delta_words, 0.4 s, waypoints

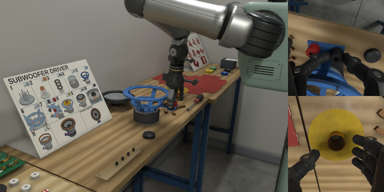R 201 417 1547, 1 100 -1, -47 0 -88, 57, tips 0 -38 145, 23 37 147, 0 36 147, -23 36 147. L 133 415 1129, -4 99 10, -36 8 -93, 16, tips 0 18 144, 23 -80 145, 0 -16 146, -23 -82 143. Base. Camera 1380, 1 32 95, 100 -3 0

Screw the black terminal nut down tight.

R right 0 close 1t500500500i500500500m500500500r500500500 L right 2 up 1 near 1 tipaway 10 cw 4 tipleft 13 close 1t500500500i500500500m500500500r500500500 B500500500
